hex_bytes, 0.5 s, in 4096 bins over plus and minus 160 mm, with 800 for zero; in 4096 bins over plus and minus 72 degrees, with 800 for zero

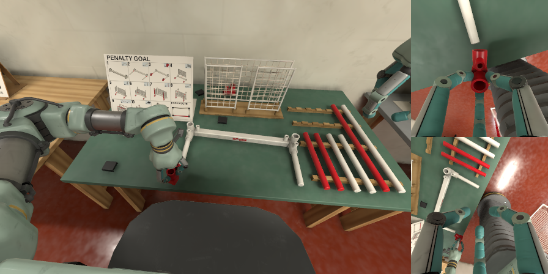R 361 225 272, 0 100 0, -19 0 -98, 40, tips 0 -28 147, 25 14 147, -24 14 147. L -118 520 288, 0 100 0, 100 0 10, 26, tips 0 21 146, 18 -10 146, -19 -11 146. Base. Head 5 49. Camera 609, 0 76 65, 100 0 0

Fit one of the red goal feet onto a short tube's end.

800800800800800800B698008008008008008008008008007D58209568037FC717EAF80080080080C80A807800800800800800800800800
